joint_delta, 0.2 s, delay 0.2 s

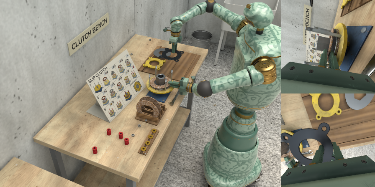R joints 113 51 -116 95 -107 93 -147, 491 -307 186, 0 -1 -100, -35 -94 1, 30. L joints 77 7 -128 94 2 -96 -115, 516 -38 87, 93 -35 -8, -8 3 -100, 9. Torso joints 404. Base. Camera 592 1529 1273, 6 -77 -63, -100 -7 -1

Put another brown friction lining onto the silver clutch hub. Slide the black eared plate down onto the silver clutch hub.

R489463515484508497523470 L489515503535499468497501 B500500500
